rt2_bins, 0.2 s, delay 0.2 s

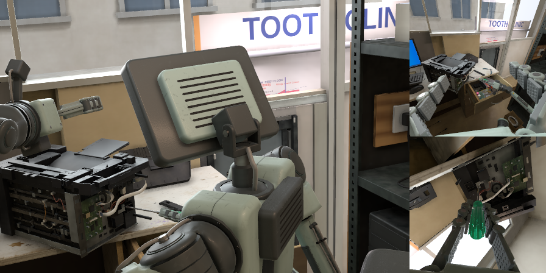R 441 -382 826, 99 -11 9, 4 82 57, 20. L 368 68 1216, 28 -95 -13, -92 -30 26, 116. Camera -230 761 1399, 42 -87 -26, -91 -42 -6

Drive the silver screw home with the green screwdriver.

0 128 128 128 64 132 127 255 128 128 128 128 128 128 0
